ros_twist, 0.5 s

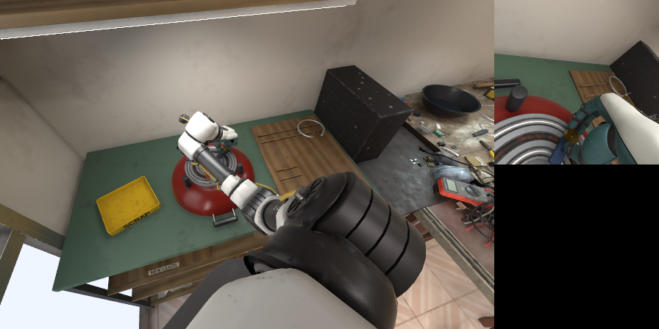R 469 -448 130, -1 0 -100, 10 -99 0, 17, tips 16 31 124, 23 63 125, 6 62 125, -10 40 63, -20 39 57. Base. Head -51 51. Camera 40 -62 732, 40 -49 -78, -78 -63 0

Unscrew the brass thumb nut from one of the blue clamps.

twist: {linear: {x: -0.001, y: 0.000, z: 0.000}, angular: {x: 0.01, y: 0.00, z: 1.92}}
gripper: {position: 0.002}
thumb: {thumb_x: -0.001, thumb_y: 0.006, thumb_z: -0.003}
index: {index_x: 0.000, index_y: -0.004, index_z: 0.000}
middle: {middle_x: -0.002, middle_y: -0.004, middle_z: -0.003}
ring: {ring_x: 0.000, ring_y: 0.000, ring_z: -0.006}
little: {little_x: -0.002, little_y: 0.001, little_z: -0.007}
cmd_vel: {linear: {x: 0.000, y: 0.000}, angular: {z: 0.000}}
head: {pan: 0.00, tilt: 0.00}
